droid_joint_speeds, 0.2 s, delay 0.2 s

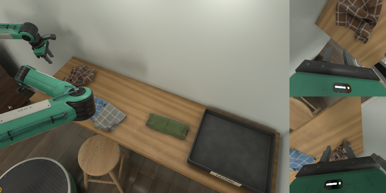R joints 79 25 -103 114 -131 71 108, 523 -11 84, 38 15 -91, 13 97 21, 47. L joints 73 32 -82 91 67 -84 7, 658 137 118, 18 -1 -98, -78 -61 -13, 38. Torso joints 733. Base. Camera 234 -809 927, 50 33 -80, 55 -83 0

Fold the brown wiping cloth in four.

[0.05, -0.26, -0.08, -0.38, 0.18, -0.01, -0.54, 0.57, 0.00, -0.36, 0.10, -0.67, 0.10, -0.08, 0.30, 0.66, 0.000, 0.000, 0.000, 0.00]
